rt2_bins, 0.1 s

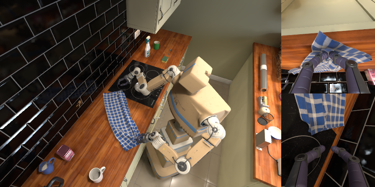R 419 -591 980, 73 -13 -67, 66 -12 74, 15, tips 0 -16 146, 0 16 147. L 429 10 927, 41 -46 -79, 74 67 0, 0, tips 0 9 147, 0 -6 148. Camera 625 515 2165, -24 -60 -77, -94 34 3

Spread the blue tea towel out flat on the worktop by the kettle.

0 128 128 128 128 128 128 225 128 128 128 128 128 128 127 128 133 128 128 128 255 128 128 128 128 128 128
